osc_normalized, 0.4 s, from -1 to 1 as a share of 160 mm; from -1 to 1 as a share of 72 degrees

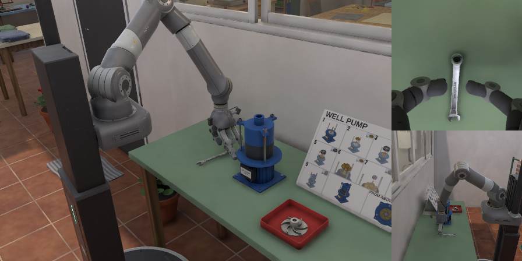R 506 2 44, 0 0 -100, 1 -100 0, 26, tips 0 -26 158, 30 125 157, 0 24 160, -30 125 157. Camera -330 -1245 891, 44 78 -45, 85 -53 -8

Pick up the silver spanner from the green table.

[0.014, -0.001, -0.253, 0.000, 0.000, 0.000, 0.65, 0.000, 0.000, 0.000, 0.000, 0.000, 0.000, 0.000, 0.000, 0.000, 0.000, 0.000, 0.000]
